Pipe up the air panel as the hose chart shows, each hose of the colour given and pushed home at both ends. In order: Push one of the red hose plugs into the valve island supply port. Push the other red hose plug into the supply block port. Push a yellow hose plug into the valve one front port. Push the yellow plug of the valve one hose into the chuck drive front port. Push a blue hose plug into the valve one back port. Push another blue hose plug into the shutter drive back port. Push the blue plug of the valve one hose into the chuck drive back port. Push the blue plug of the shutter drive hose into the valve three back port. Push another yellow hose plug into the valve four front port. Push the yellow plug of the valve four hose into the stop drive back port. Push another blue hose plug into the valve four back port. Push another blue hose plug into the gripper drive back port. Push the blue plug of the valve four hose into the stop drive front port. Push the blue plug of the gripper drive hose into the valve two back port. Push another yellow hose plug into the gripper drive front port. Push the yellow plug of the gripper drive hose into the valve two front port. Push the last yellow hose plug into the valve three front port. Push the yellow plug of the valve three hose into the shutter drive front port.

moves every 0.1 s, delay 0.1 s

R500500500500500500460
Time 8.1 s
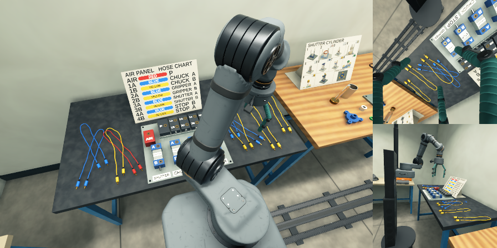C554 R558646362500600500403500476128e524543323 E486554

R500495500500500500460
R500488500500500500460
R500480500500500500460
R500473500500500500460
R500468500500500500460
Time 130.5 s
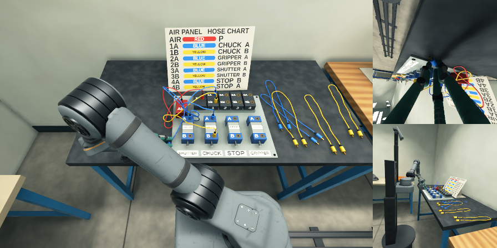C555 R479666345564568537423556531017e456563305 E500555

hold
R497497499500500500500
R489493499501499501500
R475492500503497503500
R465495500504496504500
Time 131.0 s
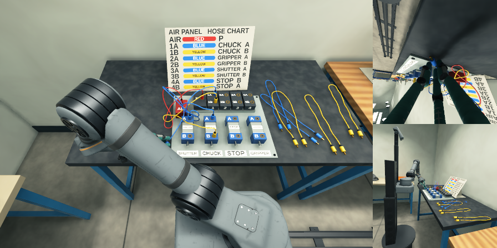C555 R473663345562568539421553531017e455562302 E500555

R456498500505495505500
R452500500506494506500
R453501500506494507500
R457501500505495507500
R465502500504496506500
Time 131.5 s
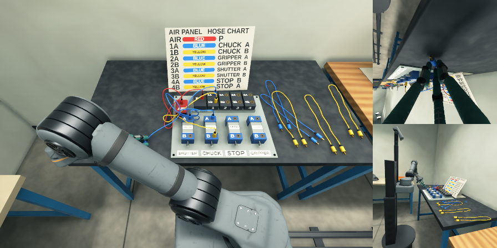C555 R449663345550570551414542528017e448567295 E500555

R472504500504496504500
R481507500
R489509500501498502515
R495506501
hold
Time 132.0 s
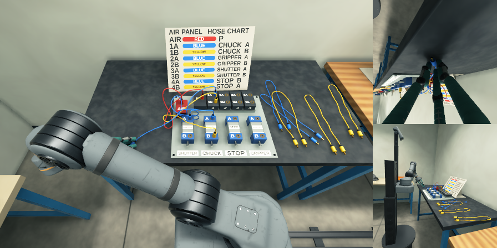C555 R440666345545570556411537526022e444571293 E500555

R500501500
hold
hold
hold
hold
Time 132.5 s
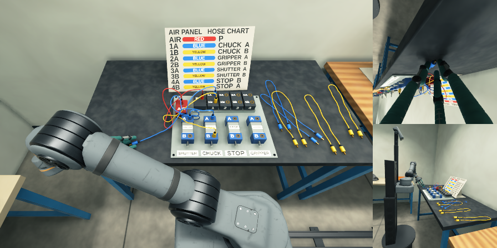C555 R440666345545570556411537526030e444571293 E500555

hold
hold
R501492500
R501483500499501500500
R503479498496508503500
R506482497493515507500
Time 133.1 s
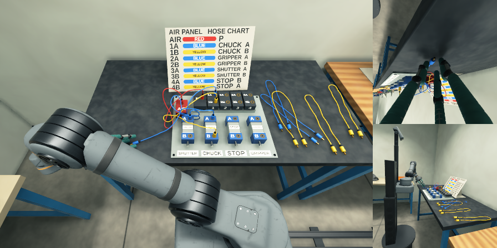C555 R440661344545571554411536527032e448567293 E500555

R509487496491521510500
R511491495490525512500
R511492494490527514500
R511493493491527515500
R511493492493527516500e528482513
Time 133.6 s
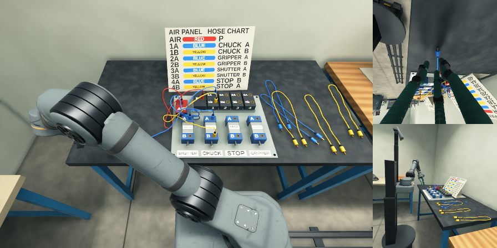C555 R445655342544587522422524558032e459559304 E500555

R511493492495528515500
R509494491496529512500
R508496492496530507500
R506498492495530503500
R505499491494530500500
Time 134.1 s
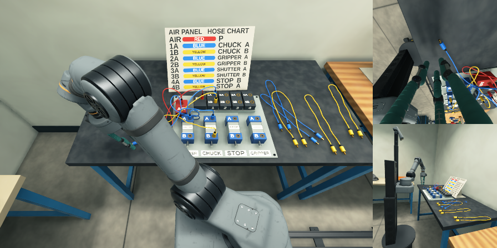C555 R450652337527596495459517590032e470553309 E500555

R505500491493531499500
R505500491493531500500
R505500492493530501500
R505500491493530501500
R504500492493530501500
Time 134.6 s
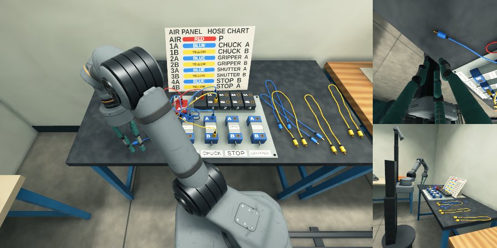C555 R452652332516594469514529595032e476554317 E500555

R502500495492529500500
R500500498491528499500
R499501499489527497500
R498501501488526498500
R498501502488526499500
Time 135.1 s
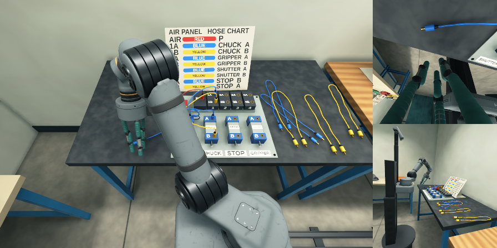C555 R453652330496587450561542568032e483556326 E500555

R498501502488526500500
R498501502488526501500
R497501504488526501500
R496502506489526501500
R494502509490527499500
